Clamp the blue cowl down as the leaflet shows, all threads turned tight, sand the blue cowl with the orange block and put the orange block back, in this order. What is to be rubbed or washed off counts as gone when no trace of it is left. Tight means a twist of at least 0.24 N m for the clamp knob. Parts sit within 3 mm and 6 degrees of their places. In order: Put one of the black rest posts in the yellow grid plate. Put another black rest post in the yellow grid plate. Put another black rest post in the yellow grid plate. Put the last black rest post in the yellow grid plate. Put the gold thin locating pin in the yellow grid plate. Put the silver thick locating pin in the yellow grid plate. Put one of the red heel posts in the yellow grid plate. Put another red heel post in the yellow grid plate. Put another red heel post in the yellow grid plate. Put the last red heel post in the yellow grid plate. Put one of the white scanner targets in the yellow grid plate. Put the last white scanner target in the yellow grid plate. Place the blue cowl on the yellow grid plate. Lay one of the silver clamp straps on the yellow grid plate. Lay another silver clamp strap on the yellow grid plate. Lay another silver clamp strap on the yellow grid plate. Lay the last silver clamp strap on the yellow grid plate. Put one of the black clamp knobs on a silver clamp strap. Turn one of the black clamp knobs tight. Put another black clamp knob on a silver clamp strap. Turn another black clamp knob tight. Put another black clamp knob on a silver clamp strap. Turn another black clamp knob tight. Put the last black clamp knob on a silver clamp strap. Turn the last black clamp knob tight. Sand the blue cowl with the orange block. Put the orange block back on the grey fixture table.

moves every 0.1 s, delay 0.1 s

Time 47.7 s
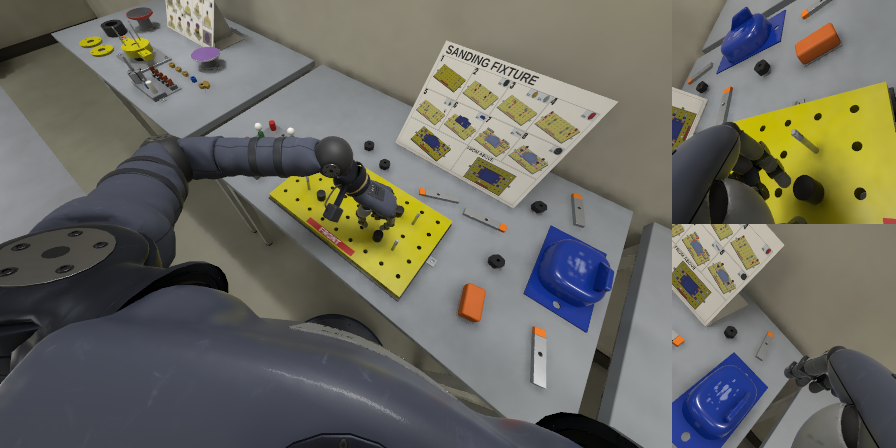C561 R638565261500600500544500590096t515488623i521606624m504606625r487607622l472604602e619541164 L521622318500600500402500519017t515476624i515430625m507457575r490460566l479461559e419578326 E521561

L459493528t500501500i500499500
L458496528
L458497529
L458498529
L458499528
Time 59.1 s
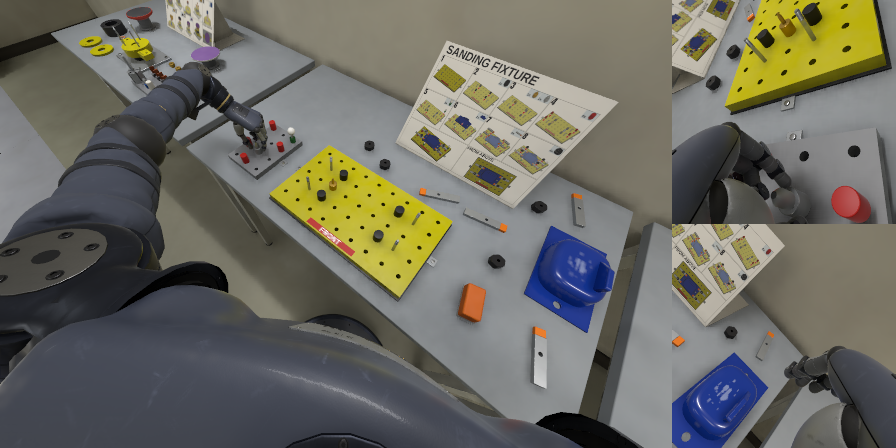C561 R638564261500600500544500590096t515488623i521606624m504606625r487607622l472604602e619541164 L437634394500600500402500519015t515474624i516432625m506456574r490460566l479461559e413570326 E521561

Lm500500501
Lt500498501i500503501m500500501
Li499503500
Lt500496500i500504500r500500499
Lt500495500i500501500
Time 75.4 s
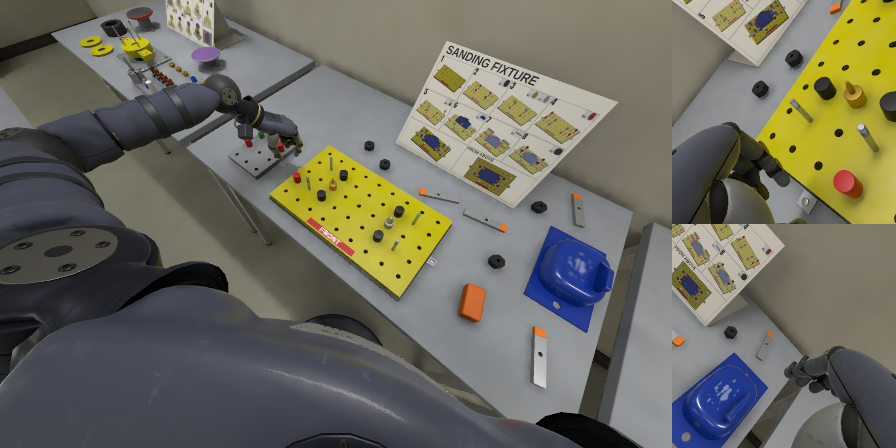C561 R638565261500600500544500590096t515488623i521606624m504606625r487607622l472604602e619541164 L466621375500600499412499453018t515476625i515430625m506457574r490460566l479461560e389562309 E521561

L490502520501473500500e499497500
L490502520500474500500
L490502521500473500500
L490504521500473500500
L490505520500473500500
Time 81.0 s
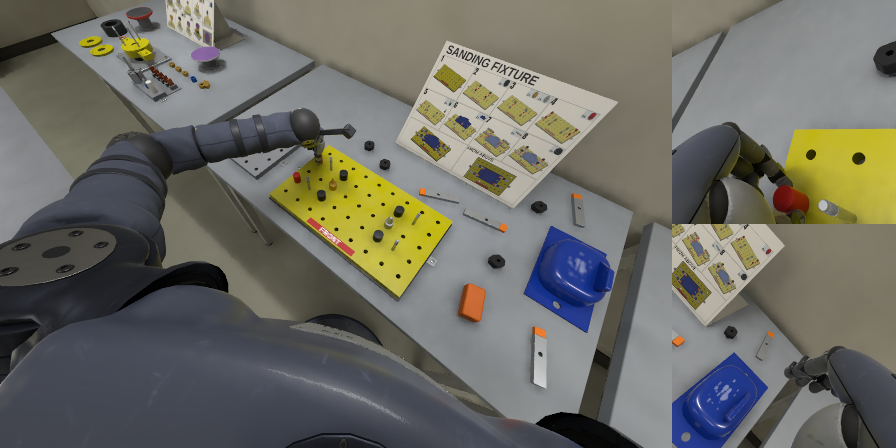C561 R638564261500600500544500590096t515488623i521606624m504606625r487607622l472604602e619541164 L488632381500600500498500400010t515470624i515436625m506455563r490458556l478458550e413577324 E521561

Lt500503500i500497500
Lt500504500i500496500
Lt500505500i500496500m500500502r500500503l500502503
Lm500501508r500501503l500501503
Lm500502508r500501507l501502506
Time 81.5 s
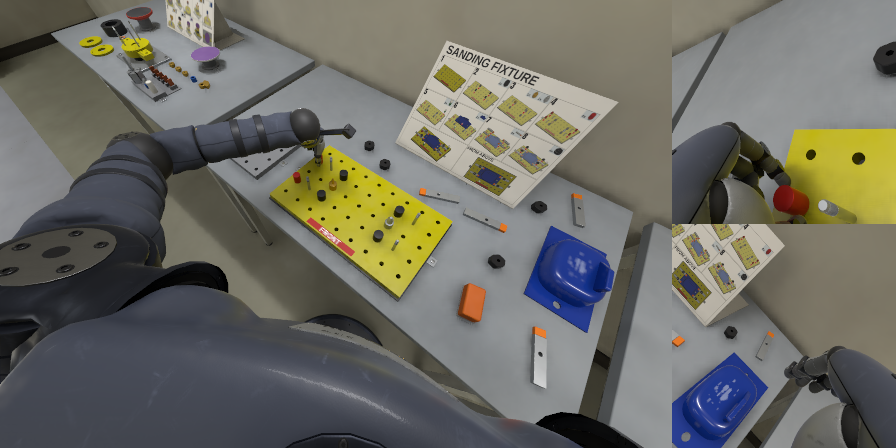C561 R638564261500600500544500590096t515488623i521606624m504606625r487607622l472604602e619541164 L488632381500600500498500400017t515475624i515431625m506456566r490459558l478459553e413577324 E521561

Lm500501507l500501503
Lm500501503l501502503
Lm500500502r500500502l501501503
Lm500499502r500500502l501500503
L500499500r500500502l500500502
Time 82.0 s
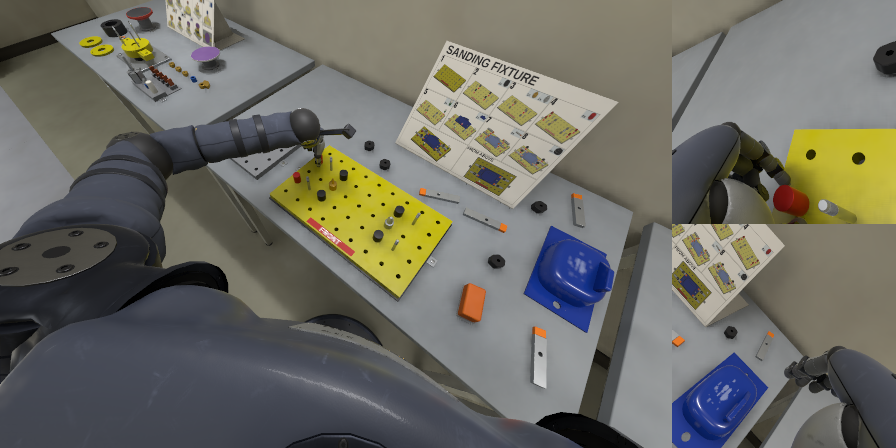C561 R638564261500600500544500590096t515488623i521606624m504606625r487607622l472604602e619541164 L488632381500600500498500400017t515476624i515430625m506457573r490459564l479461558e413577324 E521561

L500497500l500500501
L499487501l500500501
L497476503
L487474512
L476478523
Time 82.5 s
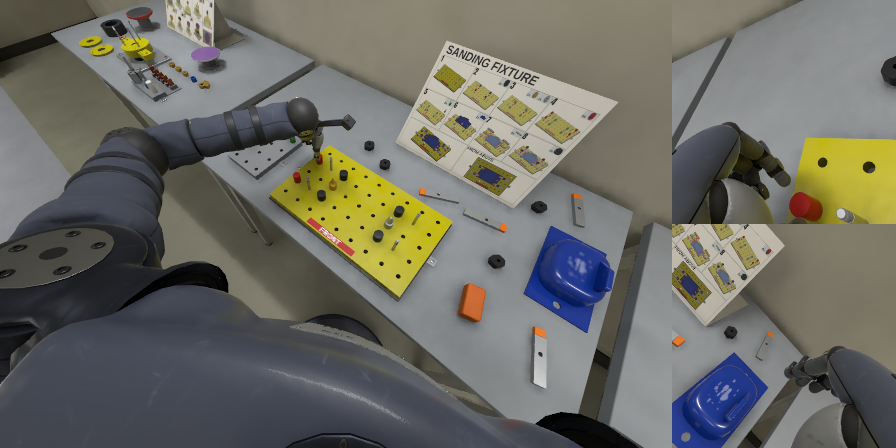C561 R638564261500600500544500590096t515488623i521606624m504606625r487607622l472604602e619541164 L486624383500600500498500400018t515476624i515430625m506456574r490459566l479461560e411573324 E521561

L468486532
L463494536e489488497
L461498537
L461500538
L461502537
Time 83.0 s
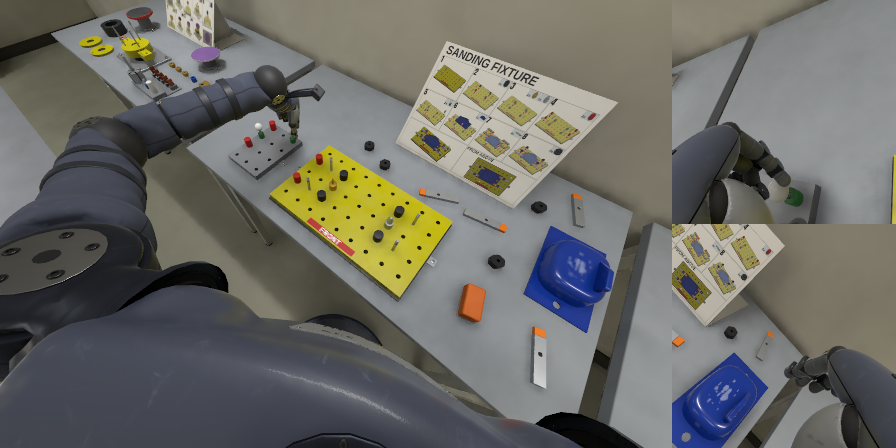C561 R638565261500600500544500590096t515488623i521606624m504606625r487607622l472604602e619541164 L464621405500600499498499400018t515476624i515430625m506456574r490459566l479461560e406568323 E521561

L462504537
L463507537
L465510535
L474515525
L485518515
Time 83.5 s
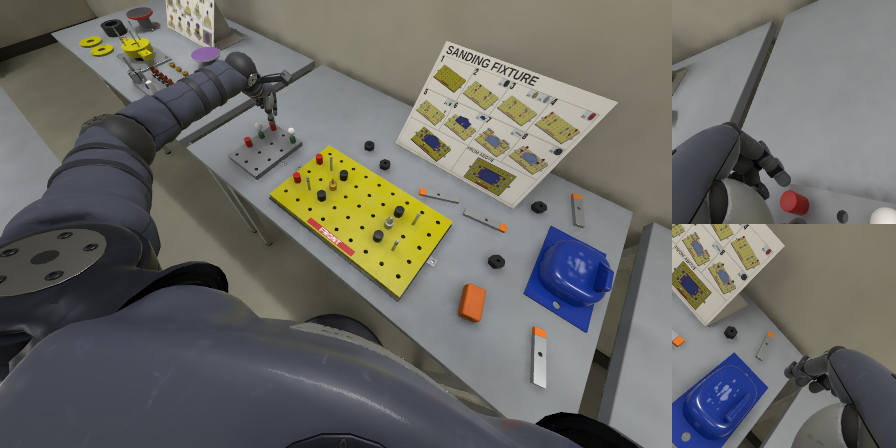C561 R638565261500600500544500590096t515488623i521606624m504606625r487607622l472604602e619541163 L447625421500600499498499400018t515476624i515430625m506456574r490459566l479461560e411569325 E521561

L494512507
L498504502
L500501499
hold
L500501500
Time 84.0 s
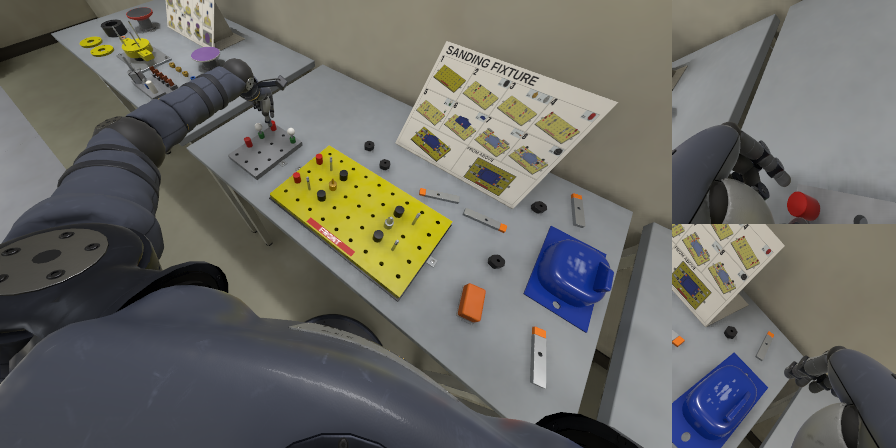C561 R638565261500600500544500590096t515488623i521606624m504606625r487607622l472604602e619541164 L445629423500600500498500400018t515476624i515430625m506456574r490459566l479461560e412571326 E521561

L501507500
L501513499t500498500i499502500e502502501
L500513499t500496499i500504499
L500509500t500498500i500502500
Lt500496499i500505499
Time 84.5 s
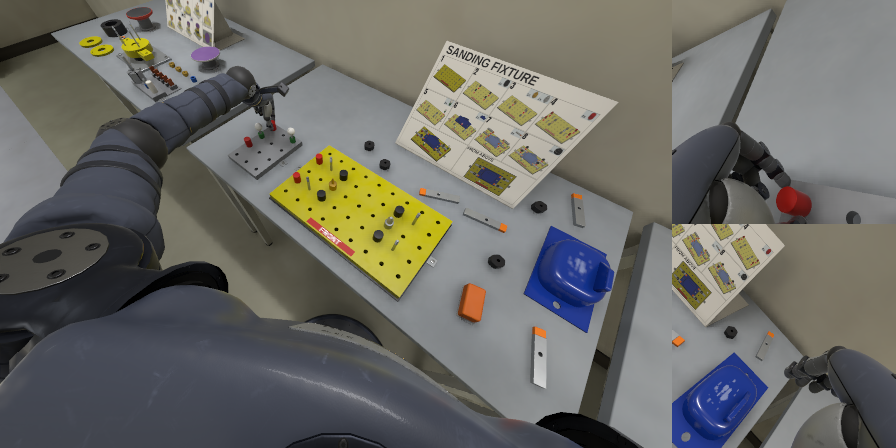C561 R638564261500600500544500590096t515488623i521606624m504606625r487607622l472604602e619541164 L446634423500600500498500400014t515473624i515433625m506456574r490459566l479461560e413572326 E521561

L500501500t500500501i500500501
Lt500497499i500504499m500500499l500500499
Lt500499501i500501501m500500501l501500500
Lt500496500i500505500l501500500
Lm500500501
Lt500499500i500502500
Lt500494499i501507498m500500498l500500499
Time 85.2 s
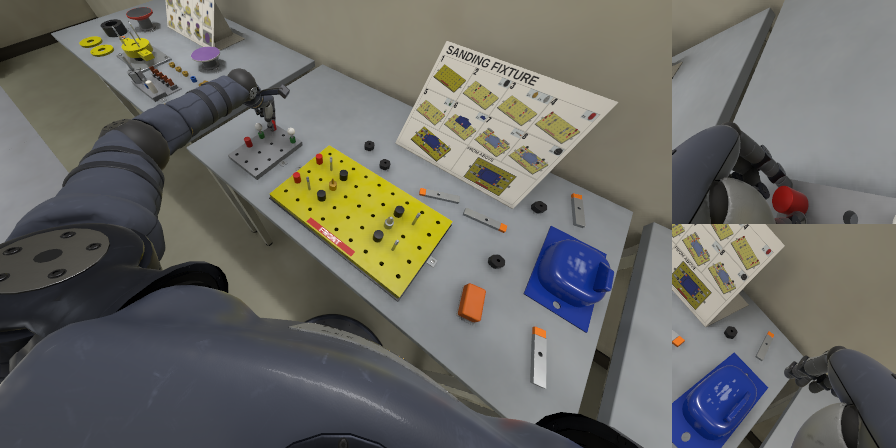C561 R638564261500600500544500590096t515488623i521606624m504606625r487607622l472604602e619541164 L446634423500600500498500400009t515471624i515436626m506456575r490459566l479461559e413572326 E521561

Lt501488497i502513496m500500497r500500497l500500498
Lt501485495i502516494m500500497l500500497
L500498499m500500497r500500497
L500487499t502484495i503516495m500500497r500500497l501500497
L502474498500501500500m500500497r500500497
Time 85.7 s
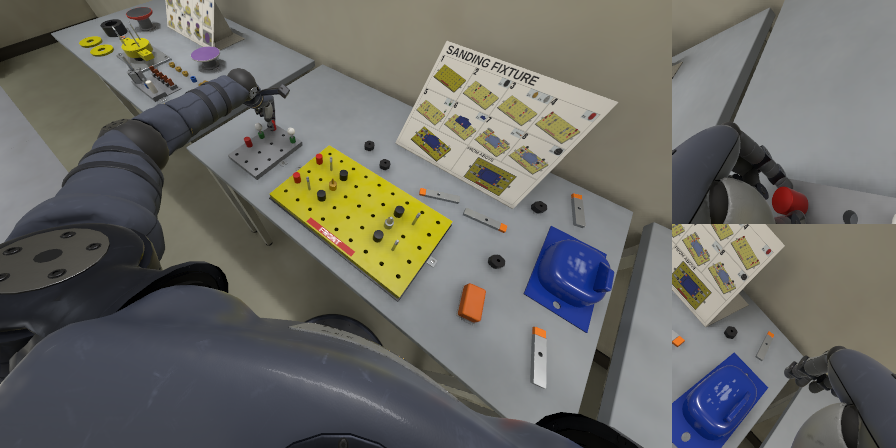C561 R638564261500600500544500590096t515488623i521606624m504606625r487607622l472604602e619541163 L446630423500600500498500400007t515469624i516438625m507456570r490460561l479461556e413571325 E521561

L509465492500504500500m500500497l501499498
L517462484500507500500m500500497r500500497l500500498
L527469476500507500500
L535479469500508500500m500500497r500499497l500500498
L538486466499508500500e491495495
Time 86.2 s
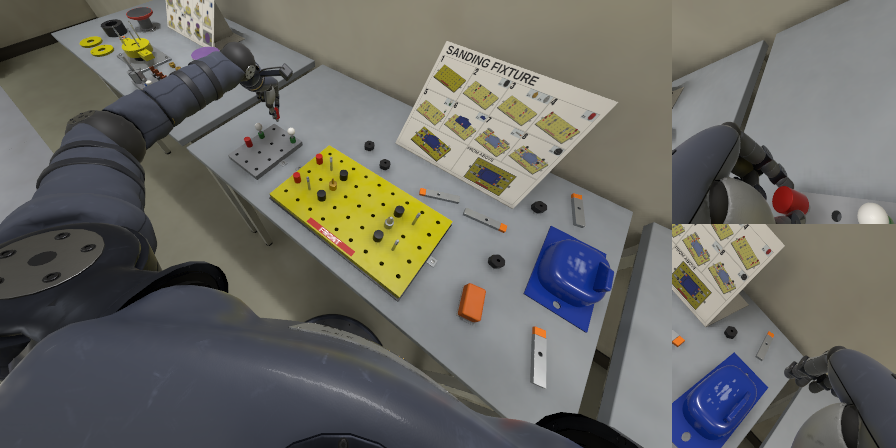C561 R638564261500600500544500590096t515488623i521606624m504606625r487607622l472604602e619541164 L459614411500600501485501401007t515469624i516438625m507456566r491459558l479461553e406566323 E521561

L539489465499508500500e495494498
L540491464499508500500m500499498r499499499l500499499
L540494464499508500500
L540496464499508500500
L540496464500508500500i502515495m500500499r500499499l500499499
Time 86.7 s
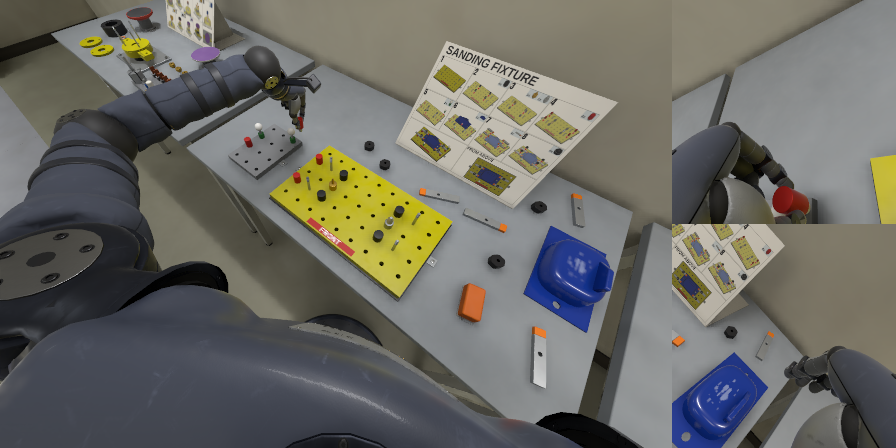C561 R638565261500600500544500590096t515488623i521606624m504606625r487607622l472604602e619541164 L481611391499600500470500405008t515469624i516438625m507455563r490458557l479460551e405566323 E521561

L540496464500508500500
L540497464499508500500e513502508
L540497465499508500500e515502509
L541497464500508499500e518504509
L540499464500508499500
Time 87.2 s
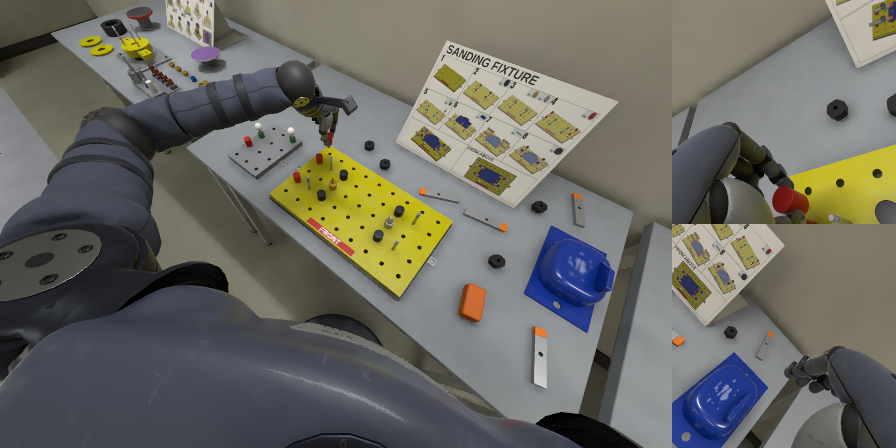C561 R638564261500600500544500590096t515488623i521606624m504606625r487607622l472604602e619541164 L501609373500600500458500409008t515469624i516438625m507455563r490457556l478459551e413567327 E521561

L540499464499508500500
L540499464499508500500
L540499465500508500500
L540500464500508500500e533503510
L540500464500508500500
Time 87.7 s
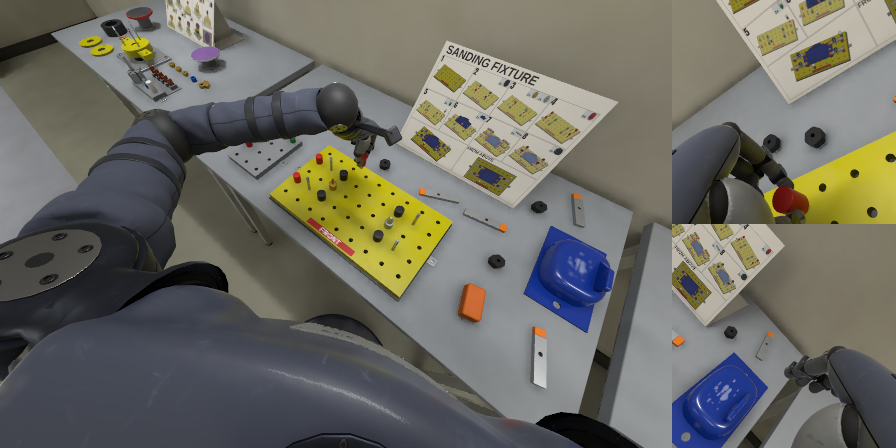C561 R638564261500600500544500590096t515488623i521606624m504606625r487607622l472604602e619541164 L523609352500600500444500417008t515469624i516438625m507455563r490457556l478459551e429571332 E521561

L540500464500508500500
L539501464499507500500
L539502465499507500500
L540503464500508500500
L540505464500508500500e541504498
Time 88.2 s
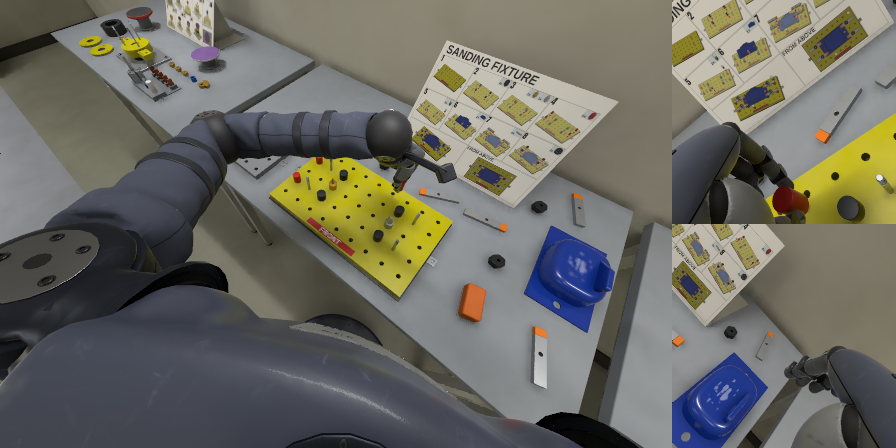C561 R638564261500600500544500590096t515488623i521606624m504606625r487607622l472604602e619541164 L548610330500600500431499427008t515469624i516438625m507455563r490457556l478459551e451575334 E521561

L539507465500508499500e540503496
L537512466500508499500
L533518470500507500500t503484495
L521524481500505500500
L508527492500504499500
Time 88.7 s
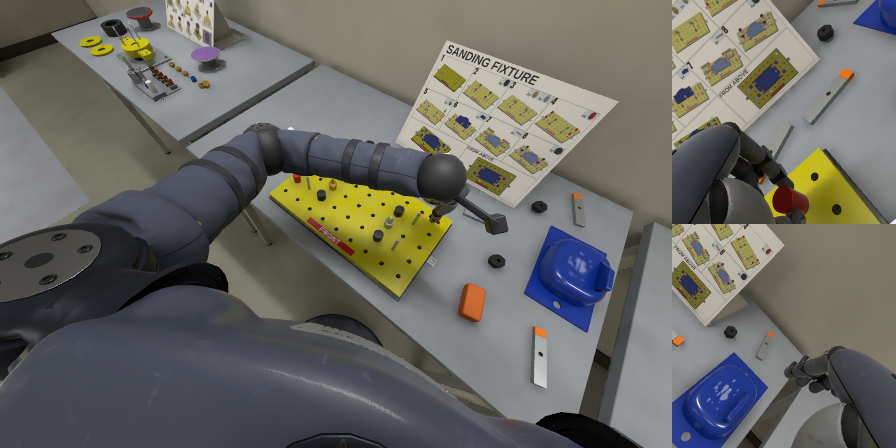C561 R638564261500600500544500590096t515488623i521606624m504606625r487607622l472604602e619541164 L563618316499600500423499436008t516469624i516438625m507455563r490457556l478459551e469579330 E521561

L501526498
L499522500
L499513500
hold
hold
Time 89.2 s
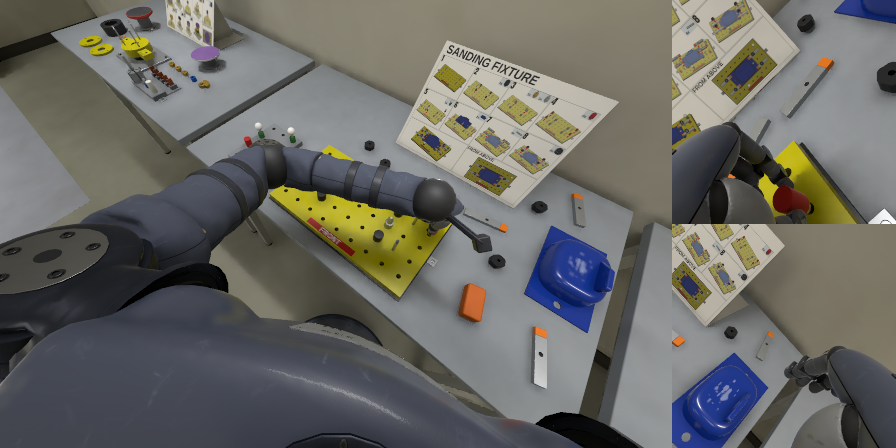C561 R638564261500600500544500590096t515488623i521606624m504606625r487607622l472604602e619541164 L564627315500600500422500437008t516469624i516438625m507455563r490457556l478459551e468584328 E521561

hold
hold
hold
L500501501
L500502502
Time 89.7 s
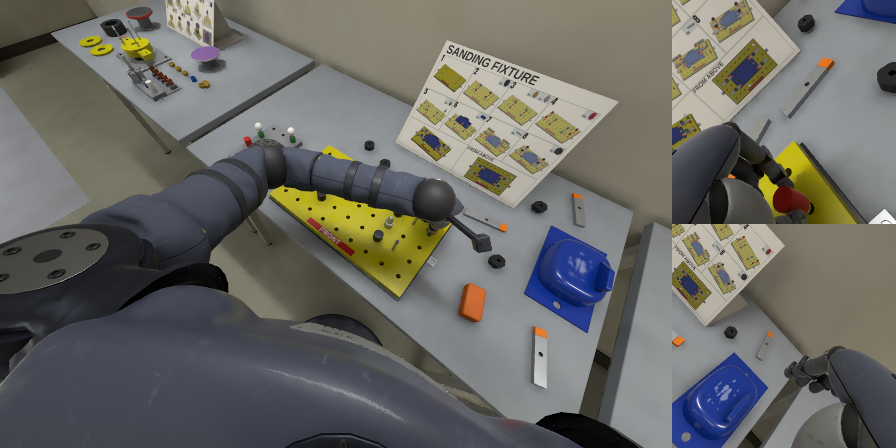C561 R638564261500600500544500590096t515488623i521606624m504606625r487607622l472604602e619541164 L564628316500600500422500437008t516469624i516438625m507455563r490457556l478459551e468584328 E521561

L499504501
L499505500
L499505500e500499500
L500505500
L500503500
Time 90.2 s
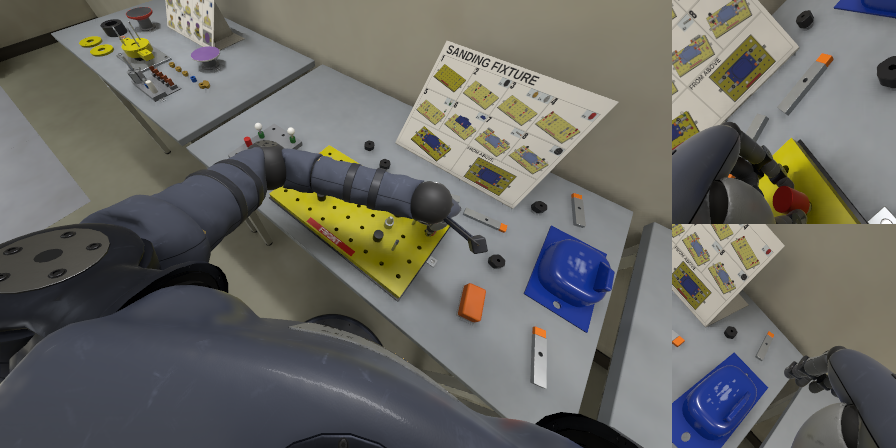C561 R638564261500600500544500590096t515488623i521606624m504606625r487607622l472604602e619541164 L564631316500600500422500437008t516469624i516438625m507455563r490457556l478459551e468585328 E521561

hold
hold
L500504500
L500507500t501488497i501511497
L500505500t500496499i500504499
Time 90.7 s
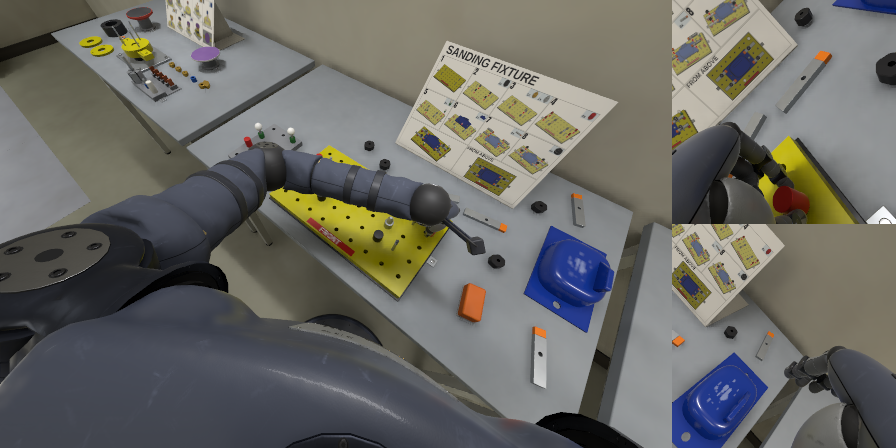C561 R638564261500600500544500590096t515488623i521606624m504606625r487607622l472604602e619541164 L564632316500600500422500437008t516469624i516438626m507455563r490457556l478459551e468586327 E521561

Lt500501500i500499500
Lt500502500i500498500
Lt500503500i500497500
Lt500504500i500496500
Lt500505500i500495500m500501505r500500503l500500503
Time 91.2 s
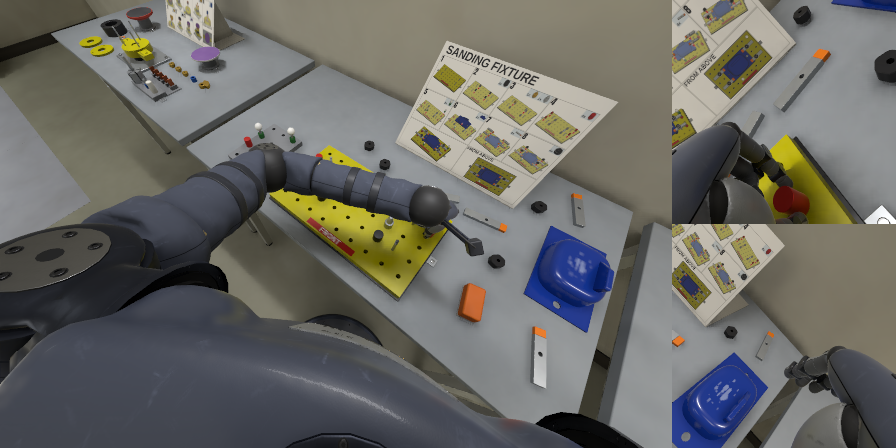C561 R638564261500600500544500590096t515488623i521606624m504606625r487607622l472604602e619541164 L564633316500600500422500437013t516473624i516434626m507455563r490457556l478459551e467586327 E521561

Lt499503500m500501506r500501504l500501503
Li499498500m500500507r500502507l501502506
Lm499500506r500501504l500501504
Lm499500505r500500504l500500503
Lm500500502r500500502l500500502
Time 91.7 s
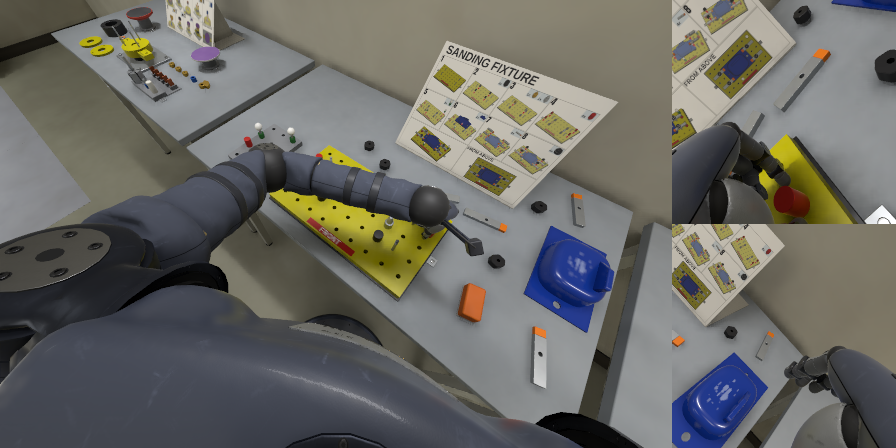C561 R638564261500600500544500590096t515488623i521606624m504606625r487607622l472604602e619541164 L564633316500600500422500437018t515476624i515430626m506456572r490459563l478460557e467586327 E521561

L499499500m500500502r500500502
Lr500500502l500500502
L500497500r500500502l500500501
L500487500m500500501
L499476501r500501501l501501501
L491472505500498501500
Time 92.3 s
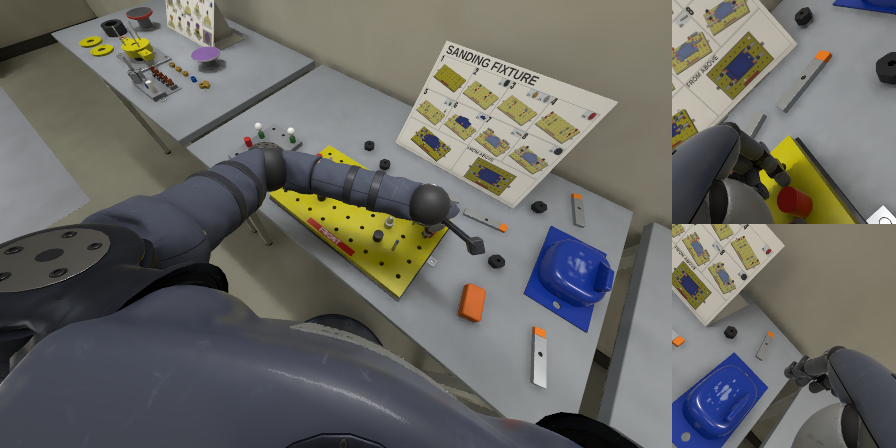C561 R638564261500600500544500590096t515488623i521606624m504606625r487607622l472604602e619541164 L564628316500600500422500437018t515476624i515430626m506457574r490459566l478460559e468584328 E521561

L482474511500495501500
L470481519500493500500e474488510
L460489525500493500500e461490509
L455495528500492500500e456495505
L455498528500492500500e455495502
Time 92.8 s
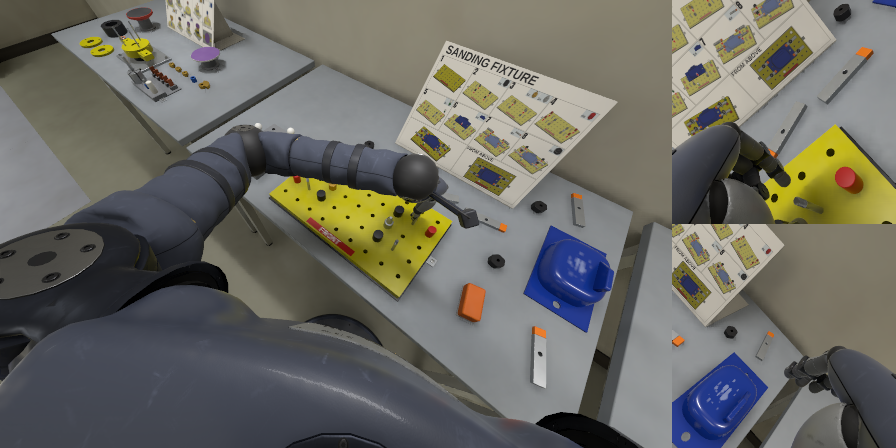C561 R638565261500600500544500590096t515488623i521606624m504606625r487607622l472604602e619541164 L549618326500600500429500429018t515476624i515430626m506457574r490460566l479461560e451579332 E521561

L456499527500492500500
L456500527500492500500
L456501528500492501500
L455502528500492501500
L455501528500492500500e458489490
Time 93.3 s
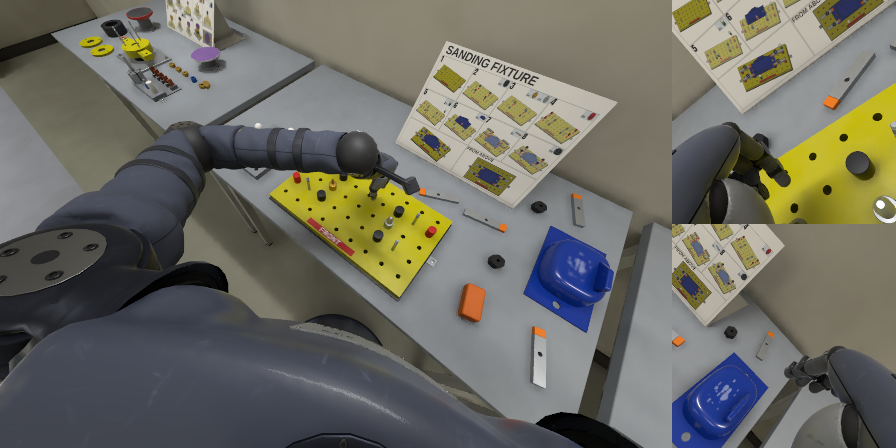C561 R638565261500600500544500590096t515488623i521606624m504606625r487607622l472604602e619541164 L524618341500600500441500419018t515476624i515430626m506457574r490460566l479461560e426576330 E521561

L456502528500492500500e460487489
L456502528500492500500
L456502528500492500500
L456502528500492500500
L455503527500492501500
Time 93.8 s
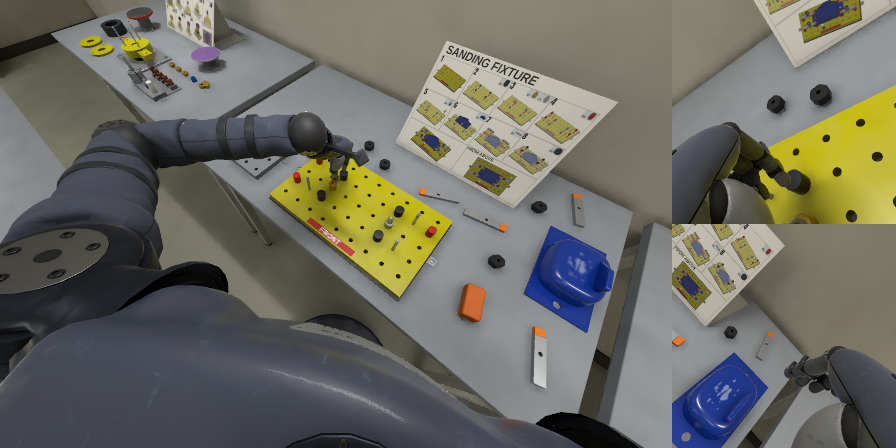C561 R638564261500600500544500590096t515488623i521606624m504606625r487607622l472604602e619541164 L497619358500600500456500410018t515476624i515430626m506457574r490460566l479461560e406570322 E521561

L455503528500492501500
L456503528500492500500
L456503528500492500500e478487485
L456503528500492500500
L456503528500492500500
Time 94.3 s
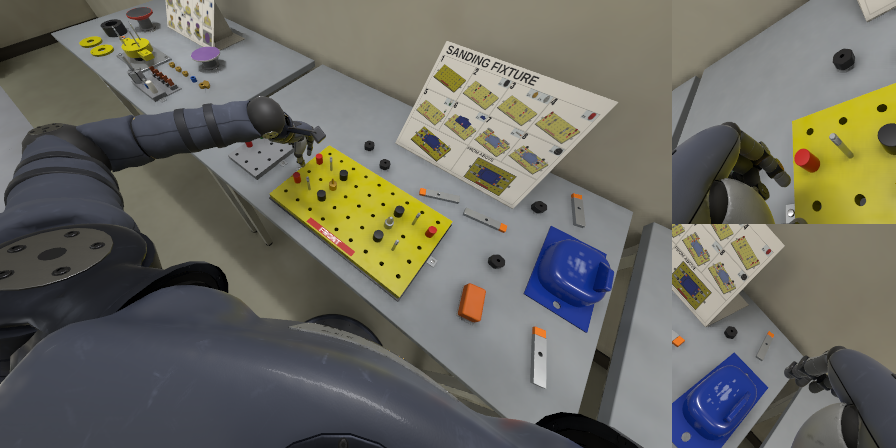C561 R638564261500600500544500590096t515488623i521606624m504606625r487607622l472604602e619541164 L472621374500600500470500405018t515476624i515430626m506457574r490460566l479461560e393564314 E521561

L455504527500492500500
L455503528501492500500
L455504528501492500500
L456505527500492500500
L456505527500492500500
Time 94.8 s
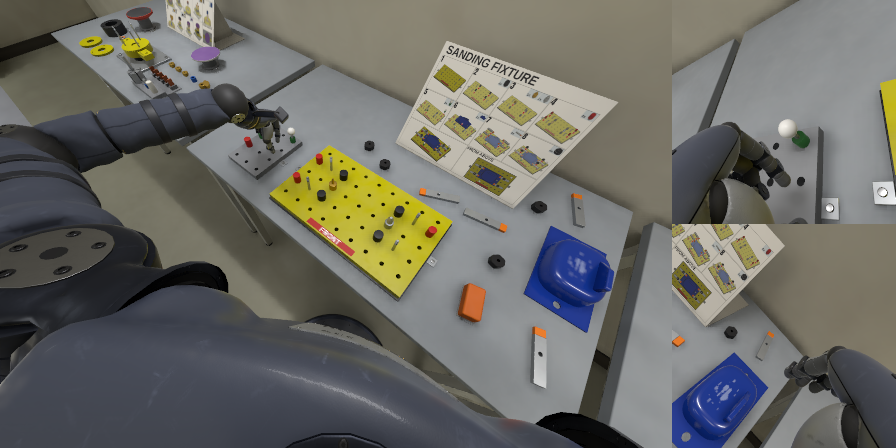C561 R638564261500600500544500590096t515488623i521606624m504606625r487607622l472604602e619541164 L448623390500600500485500401018t515476624i515430626m506457574r490460566l479461560e388561308 E521561

L457506527500492500500
L459507526500493501500e501497502
L468510520501494501500e503500504
L478510514501495500500
L489508507
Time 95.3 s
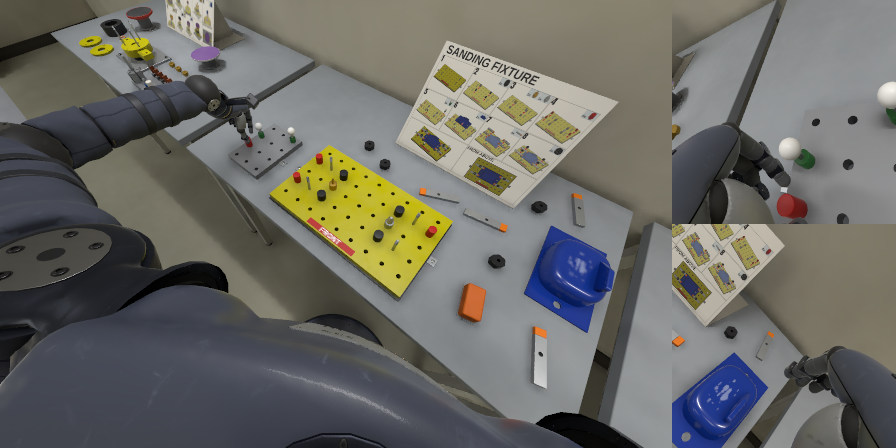C561 R638564261500600500544500590096t515488623i521606624m504606625r487607622l472604602e619541164 L429627401500600500497500400018t515476624i515430626m506457574r490460566l479461560e388561309 E521561

L496502502
hold
hold
L501507500
L501513500i500502499
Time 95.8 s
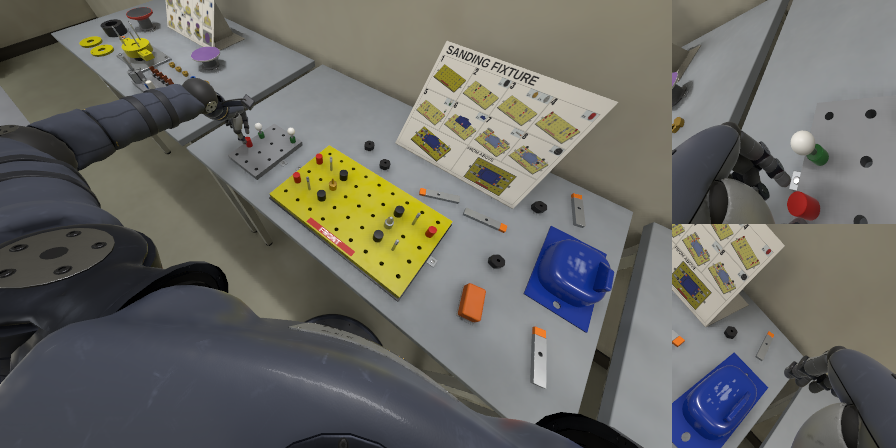C561 R638564261500600500544500590096t515488623i521606624m504606625r487607622l472604602e619541164 L427630402500600500498500400018t515476624i515430626m506457574r490460566l479461560e389562309 E521561

L501513499t500495499i500507498m500500499r500500499l500500499
L500509500t500498500i500502500m500500501r499500500l500499500
L500505500t500495499i500505499m500500499r500500499l500500499
Lt501491498i502509498m500500497r500500497l500499498
Lt500501500i500499500m500499500r501500500l500500501
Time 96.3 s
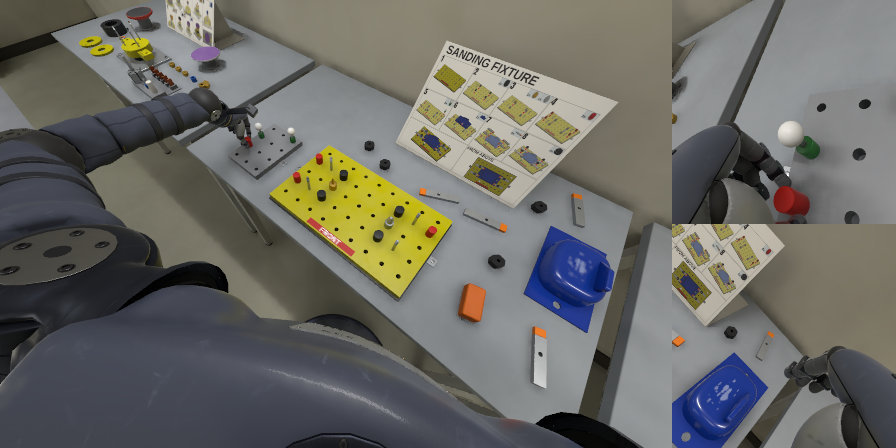C561 R638564261500600500544500590096t515488623i521606624m504606625r487607622l472604602e619541164 L428634402500600500498500400011t515472624i515435625m506457574r490460566l479461559e390564310 E521561

L500500500m500500501r500500501l500500501
Lt500497500i500502500m500500501r500500501l500500501
Lt501490498i501510498m500500497r500500497l501500497
Lt501485496i502514496m500500497r500500497
Lt499500500i500499500m500500502r500500501l500500501
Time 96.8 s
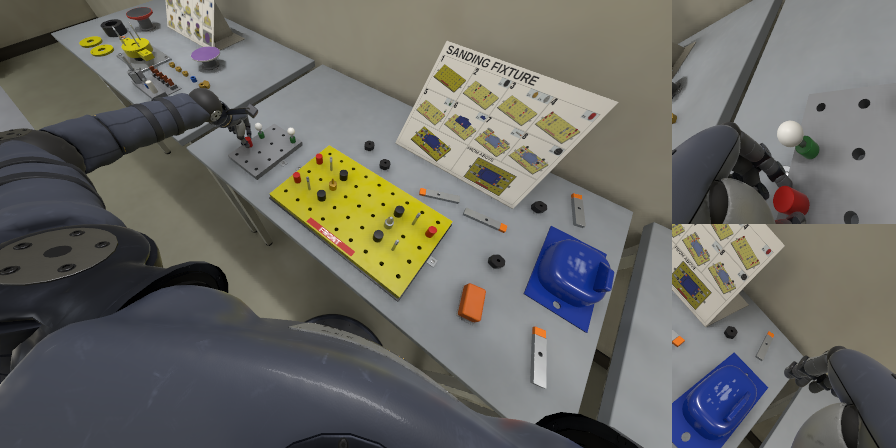C561 R638564261500600500544500590096t515488623i521606624m504606625r487607622l472604602e619541164 L428634402500600500498500400008t516470624i516437625m506456572r490460564l479461558e390564310 E521561

Lt500494499i500505499m500500501r500500501l500500501
Lt501489497i501511497m500500498r500499498l500499498
Lt502487496i502513496r500500497l501500497
L500498500t501486496i502514496m500500497r500500497l501500497
L501488499500501500500m500500497r500500497l500500498
